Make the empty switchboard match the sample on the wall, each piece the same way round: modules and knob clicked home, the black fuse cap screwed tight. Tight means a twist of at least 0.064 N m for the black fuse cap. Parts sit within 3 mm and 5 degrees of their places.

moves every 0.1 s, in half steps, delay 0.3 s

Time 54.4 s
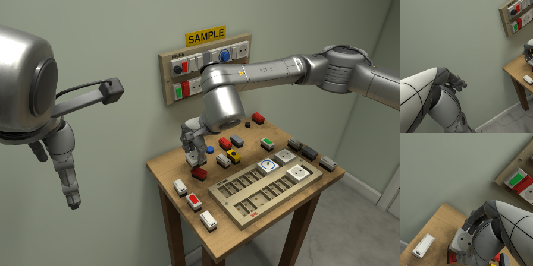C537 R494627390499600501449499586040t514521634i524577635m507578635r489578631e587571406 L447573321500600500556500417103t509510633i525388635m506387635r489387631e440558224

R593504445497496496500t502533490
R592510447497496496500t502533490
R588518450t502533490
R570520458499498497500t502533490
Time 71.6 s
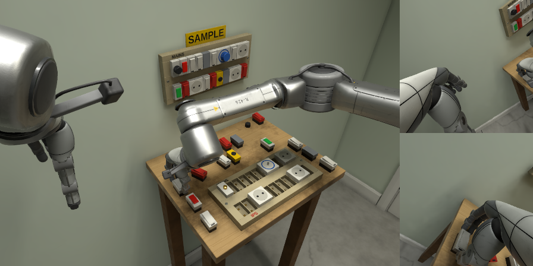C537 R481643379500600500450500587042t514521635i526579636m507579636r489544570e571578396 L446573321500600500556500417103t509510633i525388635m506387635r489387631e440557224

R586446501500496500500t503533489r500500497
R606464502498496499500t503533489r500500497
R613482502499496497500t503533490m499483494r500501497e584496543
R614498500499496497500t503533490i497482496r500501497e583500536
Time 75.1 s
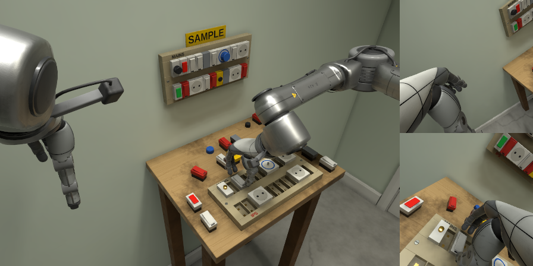C537 R523637382498600499444500583046t513520634i526581636m507581635r489547560e608573413 L446573321500600500556500417103t509510633i525388635m506387635r489387631e440557224

R476516571502490501500
R486518547502492501500r500500503
R495510522
R499502506
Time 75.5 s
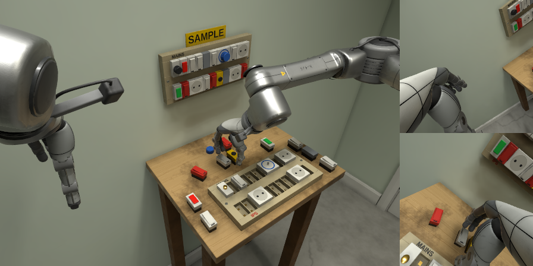C537 R516634400500600499438501578059t512513634i526588636m507588635r489543568e612569414 L446573321500600500556500417103t509510633i525388635m506387635r489387631e440557224

hold
R503500499
hold
hold
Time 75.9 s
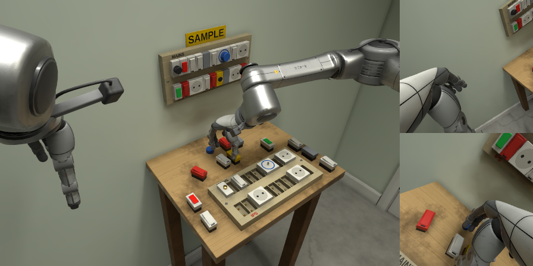C537 R514636406500600500435500576059t512513634i526588636m507588635r489543571e613570414 L446573321500600500556500417103t509510633i525388635m506387635r489387631e440557223

R503522499t501504500i500496500m500497500
R503542499t501505500i500495500m500495500
R502536501t501505500i500495500m500495500
R502516501t501504500i500495500m500495500
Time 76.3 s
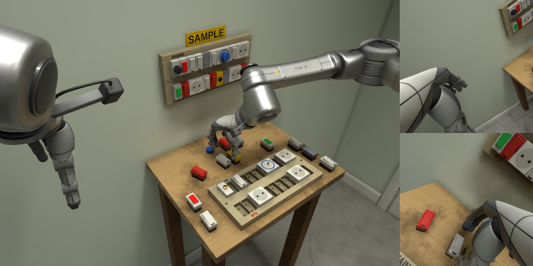C537 R514637406500600500435500576059t512513634i526588636m507588635r489543571e613570414 L446573321500600500556500417103t509510633i525388635m506387635r489387631e440557223

R503504499t501504500i500495500m500495500
Ri500494500m500495500
Rt500499500i500499500m500495500
R503498499t500506499i499497499m500498499
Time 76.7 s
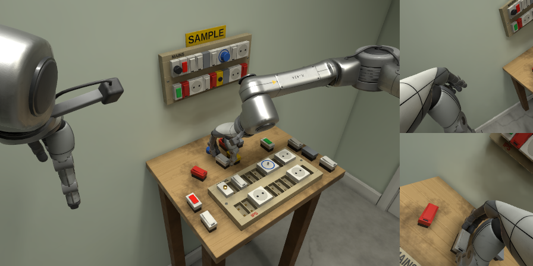C537 R514643406500600500435500576046t513519634i526581636m507582635r489543571e612574414 L446573321500600500556500417103t509510633i525388635m506387635r489387631e440557223

R503494499t502519497i499492498m499493498r500500498
R503486499t503531492i498486497m499488496r500500497
R505464496500504500500t503533491i498484496m499486495r500500497
R509444487500508500500t503533491i498482496m500484495r500500497
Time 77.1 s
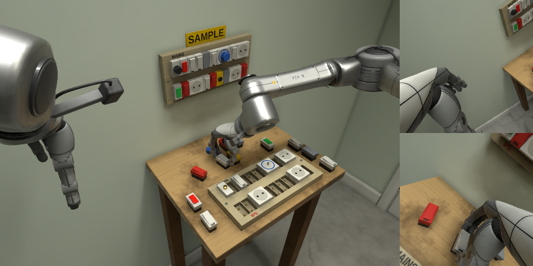C537 R514644406500600500435500576043t513520634i526578635m507579635r489543571e612574414 L446573321500600500556500417103t509510633i525388635m506387635r489387631e440557223

R525432466500508500500t503532491r500500497e505468503
R541432440500508500500t503532491r500500497e508470502
R552462421500508500500t503533490r500501497
R554494416500508500500t503533490m499485495r500501497
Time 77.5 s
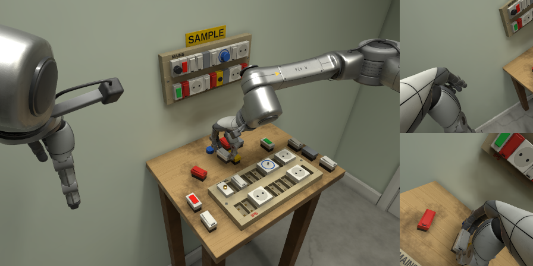C537 R515635404500600500438500578040t514522634i525578635m507578635r489544567e613570414 L446573321500600500556500417103t509510633i525388635m506387635r489387631e440557223

R547514430499508497500t503533490r500501497
R533518452499506497500t502533490
R518512475t502533490r500501498
Rt502533490
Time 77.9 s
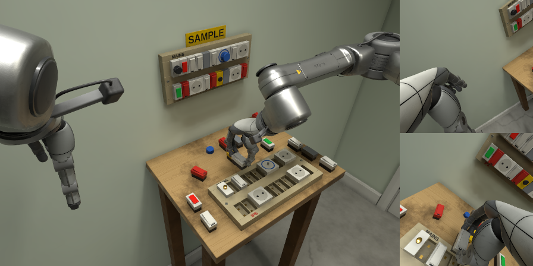C537 R526629388499600501443499582040t514522634i525578635m507578635r489545563e614566415 L447573321500600500556500417103t509510633i525388635m506387635r489387631e440558224

Rt502533490r500502499
Rt502533490
Rt502533490
Rt502533490
R503500499t502533490
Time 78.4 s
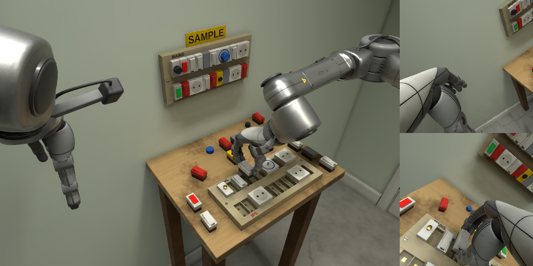C537 R529631384500600500444500583040t514522634i525578635m507578635r489547560e612568414 L446573321500600500556500417103t509510633i525388635m506387635r489387631e440558224

R504500497t502533490
Rt502533490
Rt502533490
Rt502533490
Rt502533490
R503510499499502502500t502533490
R504532500498502504500t502533490
R504542502497502505500t502533490
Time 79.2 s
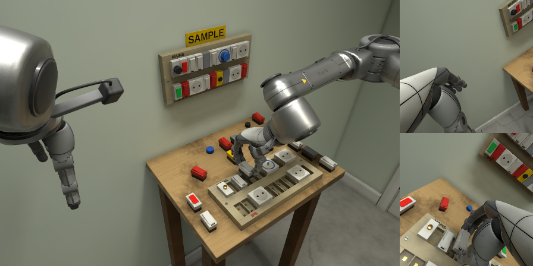C537 R529631383500600500444500583040t514522634i525578635m507578635r489547560e612568414 L446573321500600500556500417103t509510633i525388635m506387635r489387631e440558224

R504534500t502532490
R504522500t501533490
R503520499500500500500t501533490i499483496
R503524499t501533490
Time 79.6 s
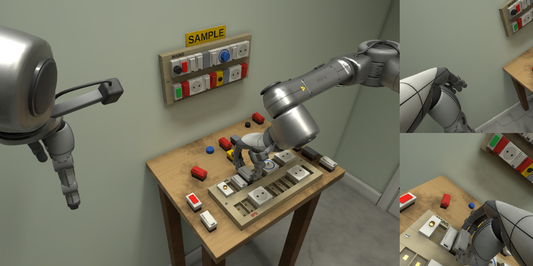C537 R529637384498600499445500584040t514522634i525578635m507578635r489547560e613572414 L446573321500600500556500417103t509510633i525388635m506387635r489387631e440558224

R503526499t501533490
R503526499t501533490
Rt503533490
Rt503533490
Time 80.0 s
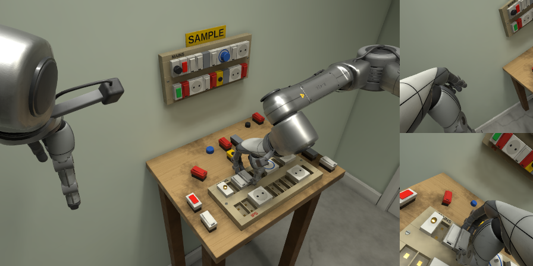C537 R529640384497600499445500584040t514522634i526577635m507578635r489547560e613574414 L447573321500600500556500417103t509510633i525388635m506387635r489387631e440558224

Rt503533490
Rt503533490
R503512499t501517497i499491498m499492498
R503504499t500501500i500500501m500499500
R503500499t500499500i500501500m500501500
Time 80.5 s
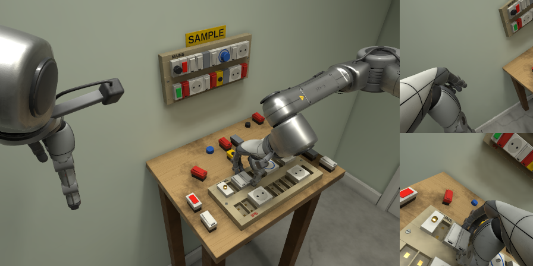C537 R529642384497600499445500584040t514522634i526577635m507578635r489547560e613575414 L447573321500600500556500417103t509510633i525388635m506387635r489387631e440558224

hold
R504490500i500501500m500501500
R504470502t500500499i500501500m500501500
R497456523501500498500t499496500i500505500m500505500
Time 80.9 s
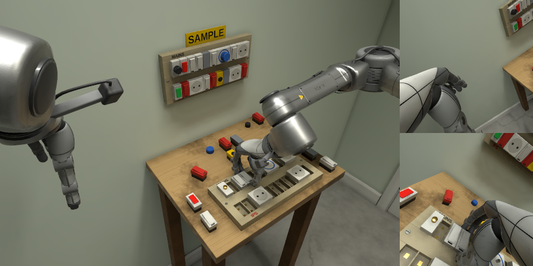C537 R529641384498600498445500584044t513519634i526579636m507579635r489547560e613575414 L446573321500600500556500417103t509510633i525388635m506387635r489387631e440558224

R487458554t499493500i500508499m500508500r500498505
R481472578i499507500
R479484589t500497500r500499506
R479494591502500501500r500499506
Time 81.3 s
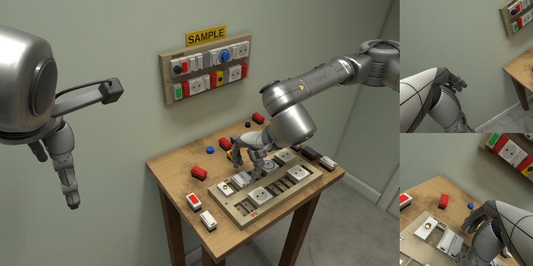C537 R528635387498600499445500584049t513517633i526582636m507583635r489547560e614571414 L446573321500600500556500417103t509510633i525388635m506387635r489387631e440558224

R479498591
R479504591503498499500r500499503
R479512591t500501501r500499502
R481518578
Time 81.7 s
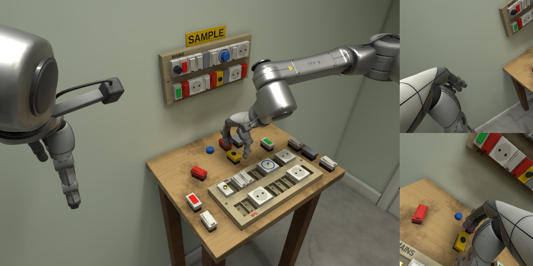C537 R522632407499600499445500584059t512513634i526588636m507588635r489544569e618567415 L447573321500600500556500417103t509510633i525388635m506387635r489387631e440558224

R488518557t500501500
R494514533
hold
hold
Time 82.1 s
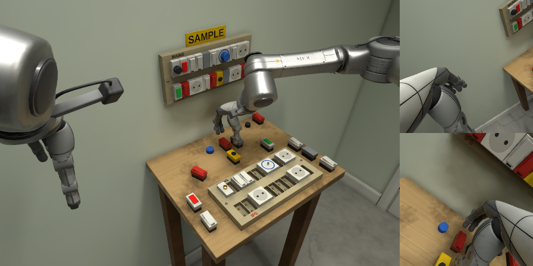C537 R517636426500600499445501583058t512514634i525588636m507588635r489543571e618569415 L446573321500600500556500417103t509510633i525388635m506387635r489387631e440558223

hold
hold
R502522501t501503500i500497499m500497500
R502542501t501505500i500495499m500496500
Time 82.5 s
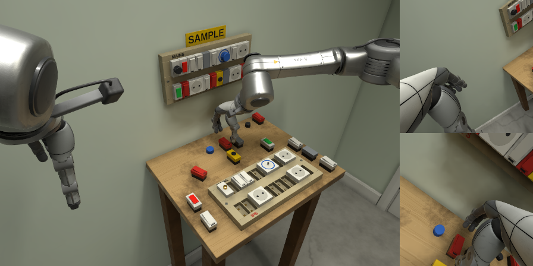C537 R517637427500600500444500583058t513514634i525588636m507588635r489543571e618570415 L446573321500600500556500417103t509510633i525388635m506387635r489387631e440558223

R503536499i500495500m500496500
R503516499t501504500i500496500m500496500
R503504499t501504500i500496500m500496500
Ri500496500m500496500
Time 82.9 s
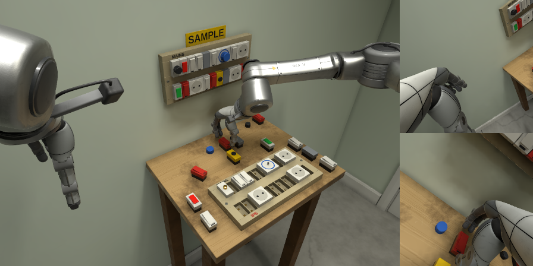C537 R517643428500600500445500583050t513518634i525583635m507584635r489543571e617574415 L446573321500600500556500417103t509510633i525388635m506387635r489387631e440558223

Rt501503500i500496500m500496500
Rt500499500i500501500m500496500
R503496499t501511498i500496499m499496499r500500499
R504488497t502524495i499490498m499491497r500500497
R505466496t503534491i498485497m499486496
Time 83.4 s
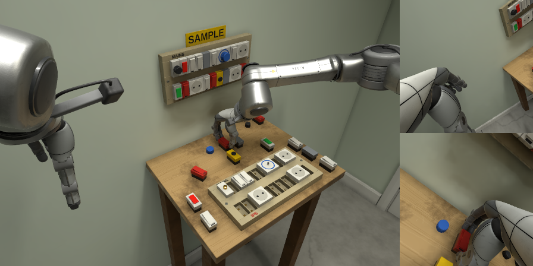C537 R517644428500600500445500583044t514520634i526580635m507580635r489543571e617574415 L446573321500600500556500417103t509510633i525388635m506387635r489387631e440558223

R510446490t503531491i498485497m500486495r500500497
R524436463t503532491i498483497m500484495r500500497
R540438438t502531491i499482496r500500497
R549452422t502531491r500500497e529476502
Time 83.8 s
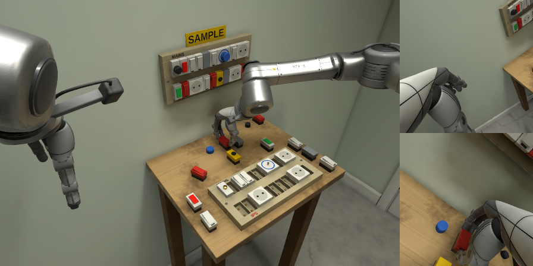C537 R517641427500600500445500583041t514523634i525579635m507579635r489543569e618572415 L446573321500600500556500417103t509510633i525388635m506387635r489387631e440558223

R555472414t503532490r500501497e522486501
R557488410499500497500t503532490r500501497e518494501
R555496409t503532490i498484496r500501497e513496500
R558500409t502532490
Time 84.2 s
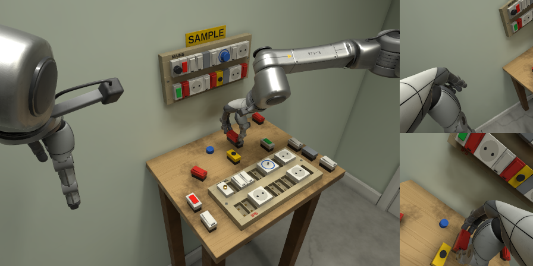C537 R524628416499600501445499583040t514523634i526579635m507579635r489543565e624565415 L447573321500600500556500417103t509510633i525388635m506387635r489387631e440558223

R559504407t502532490r500501498
R556510408t502532490
R554518413t502532490r499502499
R543518432t502532490
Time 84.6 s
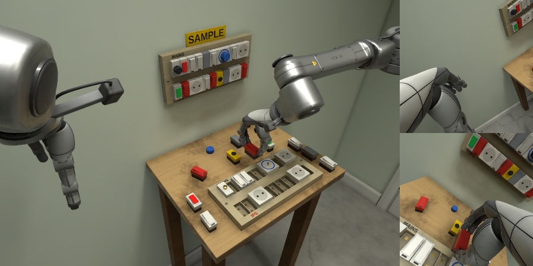C537 R536627396499600501445499583040t514523634i526579635m507579635r489545562e627563415 L446573321500600500556500417103t509510633i525388635m506387635r489387631e440558224

R530516453t502532490i498483496
R517510473t502532490
Rt502532490
Rt502532490
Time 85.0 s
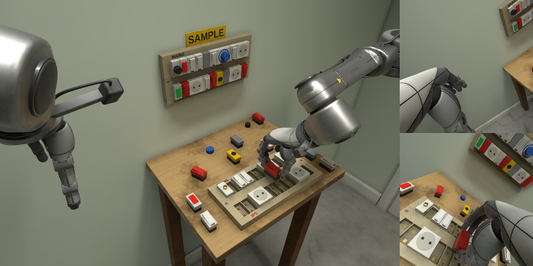C537 R547630379499600501445499583040t514523634i526579635m507579635r489547560e625565415 L446573321500600500556500417103t509510633i525388635m506387635r489387631e440558224

Rt502532490
R503502499t502532490
R504520500498502504500t502532490
R505540498496504507500t502532490
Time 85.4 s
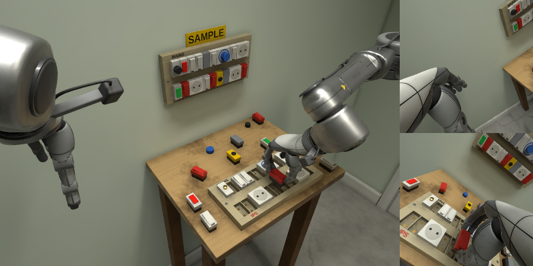C537 R549631375500600500445500583040t514523634i526579635m507579635r488547560e623567415 L446573321500600500556500417103t509510633i525388635m506387635r489387631e440558224

R505538498t502532490
R504526500499500502500t502532490
R503522499t502532490
R503522499t503532490
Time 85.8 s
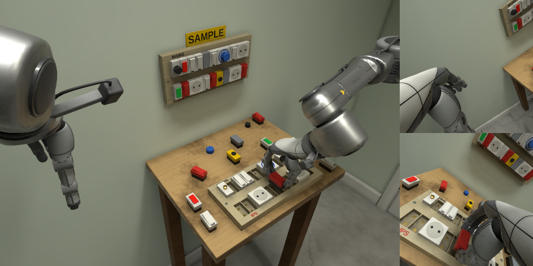C537 R549636375498600499446500584040t514523634i526579635m507579635r488547560e624571415 L446573321500600500556500417103t509510633i525388635m506387635r489387631e440558224

R503524499t502532490
R503526499t502532490
R503520499t502532490
Rt503532490i498484496
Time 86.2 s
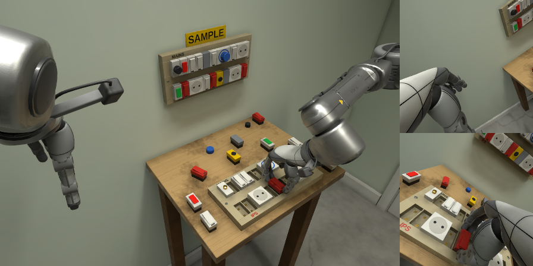C537 R549641375497600499446500584040t514523634i526578635m507579635r488547560e625575415 L447573321500600500556500417103t509510633i525388635m506387635r489387631e440558224

Rt503532491
Rt503532491
R504516500t502525494i498488498m499489497
R504508500t501509498i499496499m500496499
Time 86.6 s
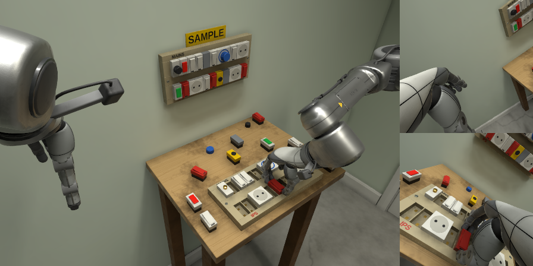C537 R549642375497600499446499584040t514522634i526578635m507578634r488547560e625575415 L447573321500600500556500417103t509510633i525388635m506387635r489387631e440558224

R504502500t500499500i500501500m500501500
R504500500
R504496500i500501500m500501500
R504476500504500502500t500501500i500501500m500501500
R505454507507502504500t500498500i500503500m500503500
R505448541509502505500t499494500i500506500m500507500r500499503
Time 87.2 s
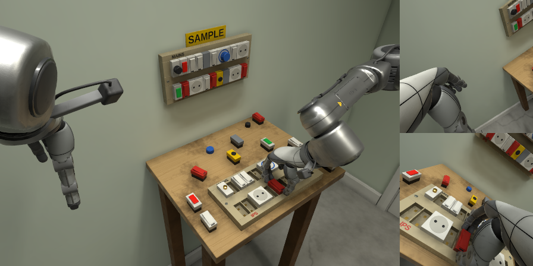C537 R549641375497600498446500584044t514520634i526580635m508579634r488547560e625575415 L446573321500600500556500417103t509510633i525388635m506387635r489387631e440558224

R507458579509500505500t499493500i500507500m499507500r501497506
R509474602509500505500m499504500r501497507
R509488609509502505500m500502500r500498507
R509496609509502505500m500501501
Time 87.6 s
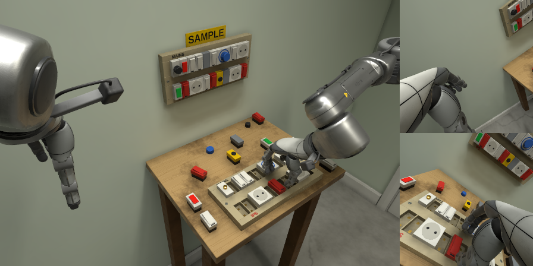C537 R549634379495600503447495584049t513518634i526583635m508583634r488546561e628569416 L446573321500600500556500417103t509510633i525388635m506387635r489387631e440558224

R508498608511500506500r500500503
R508500611511500506500
R508500611511502506500t500501500
R508500611510502507500r500500501
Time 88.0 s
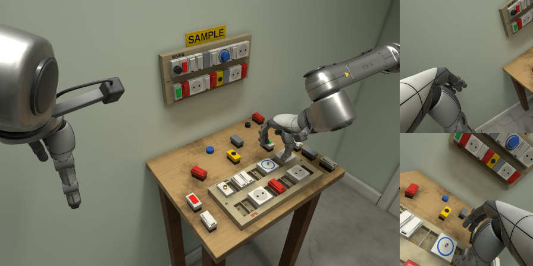C537 R551630403492599509447488584059t512513634i526588635m507588635r489543570e645563414 L447573321500600500556500417103t509510633i525388635m506387635r489387631e440558224

R509500609510500507500
R509502609511500506500
R509504609511502506500
R508516607511502506500
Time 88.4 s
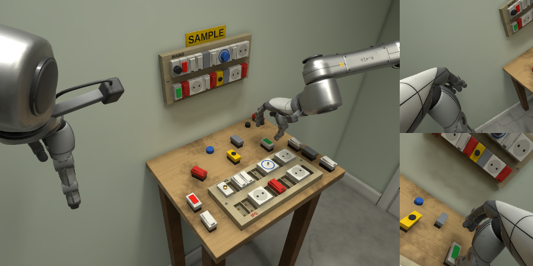C537 R552630430488598516448480583058t513514634i526588635m507588635r489543571e656562411 L447573321500600500556500417103t509510633i525388635m506387635r489387631e440558224

R508530600511502506500
R506534574511500506500
R505530546509500505500
R503518520
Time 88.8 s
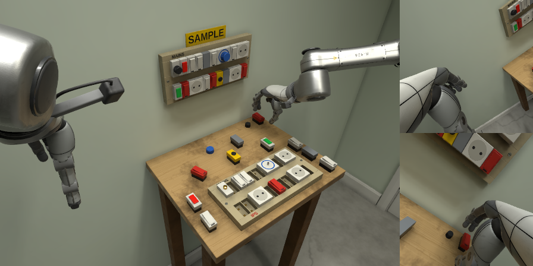C537 R553632452486596522450474582058t513514634i526588635m507588635r489543572e657564411 L447573321500600500556500417103t509510633i525388635m506387635r489387631e440558224

R502506505
hold
hold
hold
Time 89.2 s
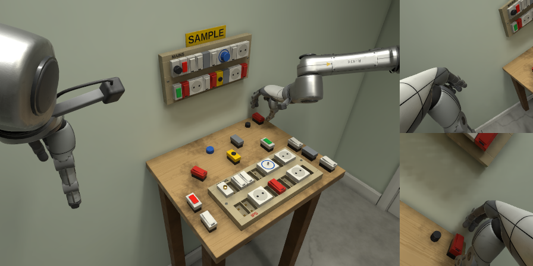C537 R554638464483595527450468581058t513514634i526588635m507588635r489543572e656568411 L447573321500600500556500417103t509510633i525388635m506387635r489387631e440558224

hold
R501514498e494506503
R501528498502498501500e492514502
R501526498e492512502
R502516496e495510502
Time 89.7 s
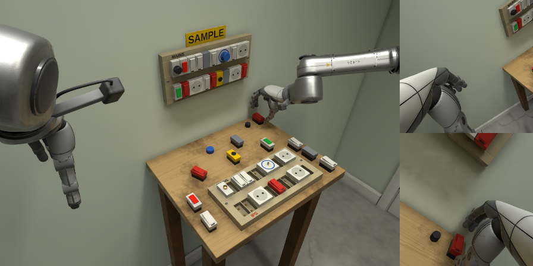C537 R554638464483595528451468581058t513514634i526588635m507588635r489543572e655569412 L447573321500600500556500417103t509510633i525388635m506387635r489387631e440558224

R508506489
R513502480
R517498477
R517498477
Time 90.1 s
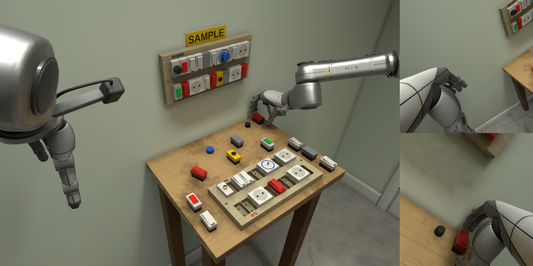C537 R554643464483594528450467580058t513514634i526588635m507588635r489543572e655570412 L447573321500600500556500417103t509510633i525388635m506387635r489387631e440558223

R514498478
R513498480496500498500
R508492489489500494500
R503482499482500488500
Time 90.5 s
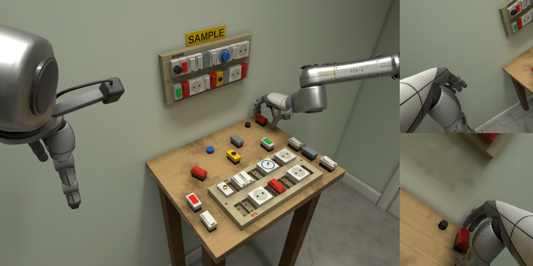C537 R557644459483594528450467580058t513514634i526588635m507588635r489543572e658570411 L447573321500600500556500417103t509510633i525388635m506387635r489387631e440558223

R494472511475500484500
R489466517471500482500
R489470517473500483500
R491480513477500488500
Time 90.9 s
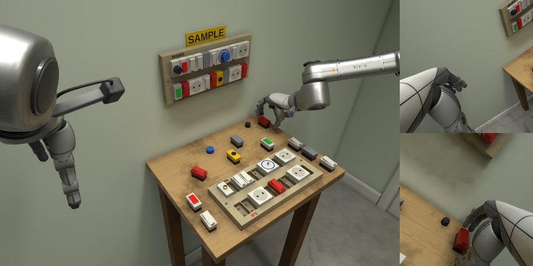C537 R558642457487597521449475582058t513514634i526588635m507588635r489543572e658567411 L447573321500600500556500417103t509510633i525388635m506387635r489387631e440558224

R496488507488500493500
hold
R503498499
hold
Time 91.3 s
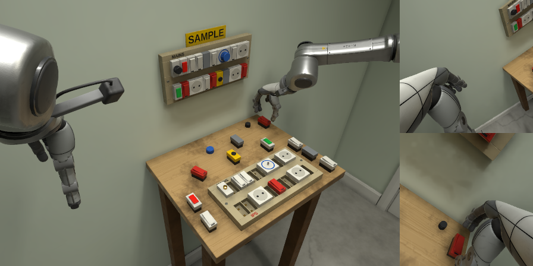C537 R556637460499600502447498585058t513514634i526588635m507588635r489543572e651561413 L447573321500600500556500417103t509510633i525388635m506387635r489387631e440558224

R503504499500498500500t500502501i500498501m500498500
R503522499500490500500t501505501i500495501m500495500
R503540499500484500500t501505500m500495500
R503534499t501505500i500494500m500495500
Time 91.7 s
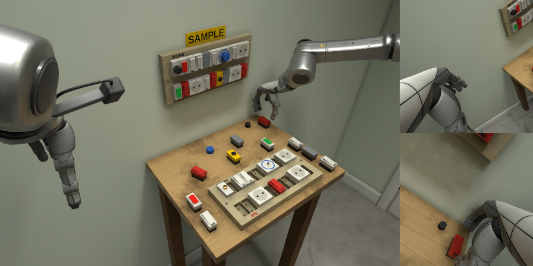C537 R556636460500600500447500585058t513514634i526588635m507588635r489543572e650561413 L447573321500600500556500417103t509510633i525388635m506387635r489387631e440558223

R503516499t501504500i500493500m500495500
Rt501504500i500494500m500495500
R502500496t500499500i499498500m500495500
Rt500506499i499496499m500497499
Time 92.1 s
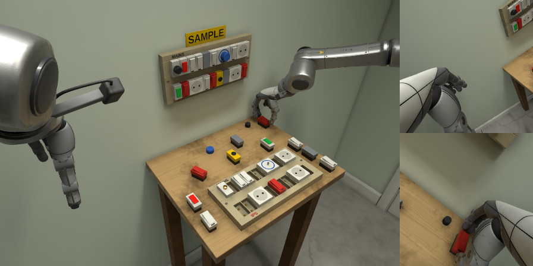C537 R556643460501600500441500581048t513519634i526582636m507583635r489543572e650565413 L447573321500600500556500417103t509510633i525388635m506387635r489387631e440558223

Rt502520496i499490498m500493498r500500497
R503496499t503532491i499485496m499488495
R501488498t503534490i498483496m499486495r500500497
R502468496t503534490i498482495m499484495r500500497
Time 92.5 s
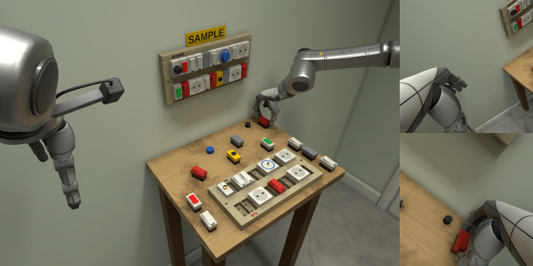C537 R556644460500600500441500581043t513519634i526578636m507579636r489543572e650565413 L447573321500600500556500417103t509510633i525388635m506387635r489387631e440558223

R505448487t503533490r500500497
R512436461t503533490r500500497
R517436434t503533490m500485495r500501497
R525452416500502500500t503533490r500501497
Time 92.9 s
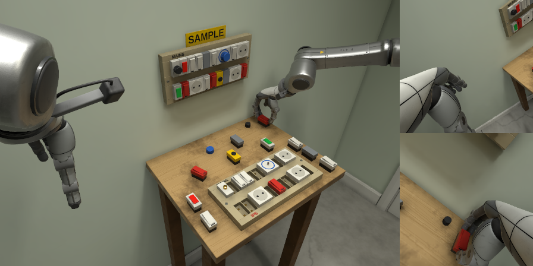C537 R557641460500600500441500581040t514522634i526578636m506578635r489543568e651564413 L447573321500600500556500417103t509510633i525388635m506387635r489387631e440558223

R528470406t503533490r500501497
R528486402498502499500t503533490
R526496401t503533490r500501498e522482489
R526498401t503533490e519484490
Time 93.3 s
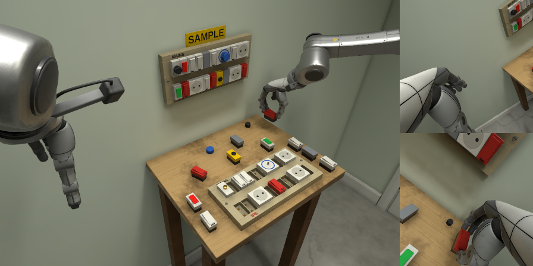C537 R560628447500600501442499581040t514522634i526577635m507578635r489544564e658556410 L447573321500600500556500417103t509510633i525388635m506387635r489387631e440558223

R527500399498502499500t503533490r500502499e515490492
R529502400t503533490e510492494
R529504400t503533490
R529510400496502498500t503533490
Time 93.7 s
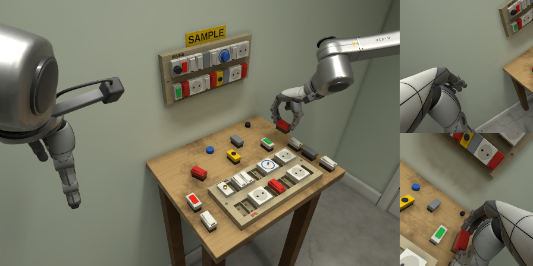C537 R566627426500600501442499582040t514522634i526577635m507578635r489545561e665552407 L447573321500600500556500417103t509510633i525388635m506387635r489387631e440558224

R526518405t503533490
R520518425t503533490
R514514449t503533490
R508508472t503533490
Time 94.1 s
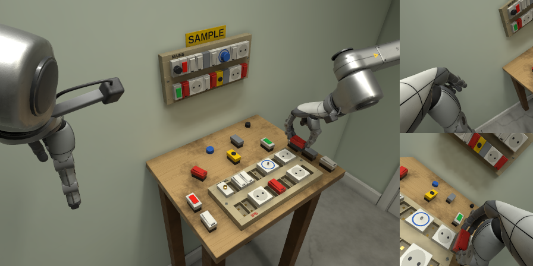C537 R572628405499600501444499583040t514522634i526577635m507578635r489547560e667551406 L447573321500600500556500417103t509510633i525388635m506387635r489387631e440558224

Rt503533490
Rt503533490
Rt503533490
R503504499500502500500t503533490
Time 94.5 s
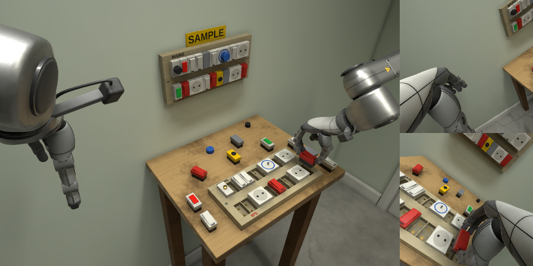C537 R575631393500600500444500583040t514522634i526577635m507578635r489547560e665553407 L447573321500600500556500417103t509510633i525388635m506387635r489387631e440558224

R504520497499506502500t503533490
R505538496498508504500t503534490
R504536497t503534490
R504526497t503534490
